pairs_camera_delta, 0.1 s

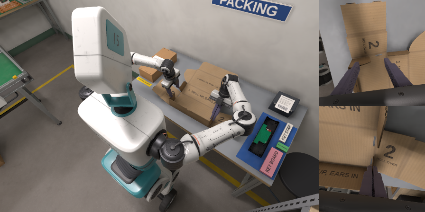R 329 72 1045, -18 80 57, 76 48 -44, 2. L 100 -102 1141, 22 43 87, 59 -77 23, 69. Base. Camera 976, -10 -58 -81

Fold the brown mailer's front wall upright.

R: position x=+1 y=+2 z=+4 rotation rx=+0.5 ry=+0.4 rz=-0.2 grip=+28 | L: position x=+2 y=+7 z=+8 rotation rx=+0.5 ry=+0.4 rz=-0.4 grip=+1 | base forward=+0 left=+0 turn_left=+0.0
